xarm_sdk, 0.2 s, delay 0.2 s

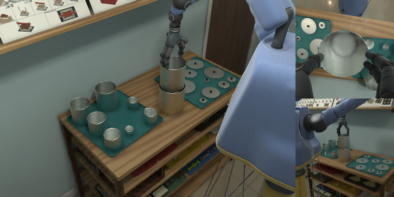R 601 -230 1194, 0 0 -100, 18 98 0, 112, tips 0 -69 177, 15 65 179, -15 65 179. Base. Camera -86 1060 2081, 43 -65 -63, -83 -55 -1
arm.set_servo_cartesian([601.2, -229.7, 1193.8, 179.8, 0.1, 169.8])
arm.set_gripper_position(622)
arm.move_thumb(0.0, -68.7, 177.3)
arm.move_index(15.2, 65.4, 178.7)
arm.move_middle(-15.2, 65.3, 178.7)
base.move(0.0, 0.0, 0.0)

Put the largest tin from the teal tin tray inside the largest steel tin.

arm.set_servo_cartesian([600.6, -229.5, 1148.3, 179.8, 0.0, 169.8])
arm.set_gripper_position(540)
arm.move_thumb(0.0, -34.4, 176.1)
arm.move_index(15.2, 39.5, 178.5)
arm.move_middle(-15.2, 39.4, 178.5)
